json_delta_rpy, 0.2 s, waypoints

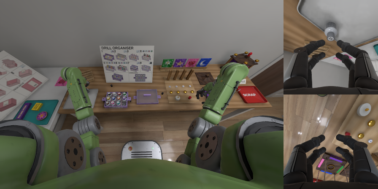R 408 -423 119, 0 0 -100, 88 48 0, 26, tips 18 -21 146, 18 21 147, -18 21 147, -18 -21 147. L 564 469 79, 35 35 -87, -71 70 0, 28, tips 19 22 147, 18 -22 147, -18 -22 147, -18 22 147. Base. Camera 101 -1 685, 52 -1 -85, -2 -100 0

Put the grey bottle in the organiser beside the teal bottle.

{"right": {"position": {"x": -0.1, "y": 0.1, "z": 0.1}, "thumb": {"thumb_x": 0.0, "thumb_y": -0.4, "thumb_z": 0.8}, "index": {"index_x": 0.0, "index_y": 0.5, "index_z": 0.1}, "middle": {"middle_x": 0.0, "middle_y": 0.5, "middle_z": 0.1}, "ring": {"ring_x": 0.0, "ring_y": -0.5, "ring_z": 0.1}}, "left": {"position": {"x": -0.2, "y": -1.0, "z": -11.0}, "rotation": {"roll": 0.0, "pitch": 0.1, "yaw": 0.0}, "thumb": {"thumb_x": -0.1, "thumb_y": 0.1, "thumb_z": -0.1}, "index": {"index_x": 0.0, "index_y": -0.1, "index_z": 0.0}, "middle": {"middle_x": 0.0, "middle_y": -0.1, "middle_z": -0.1}}, "base": {"forward": 0.1, "left": 0.1, "turn_left": 0.0}}
